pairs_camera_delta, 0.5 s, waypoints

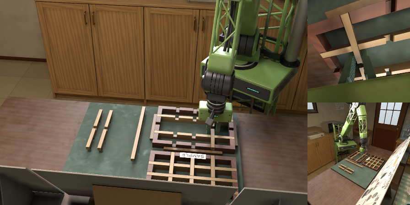R 210 121 1392, 0 79 61, -99 -7 9, 20. Camera 954, 0 -80 -60

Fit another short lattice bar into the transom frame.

position x=+0 y=-10 z=-8 rotation rx=+0.0 ry=-0.1 rz=+0.0 grip=+5
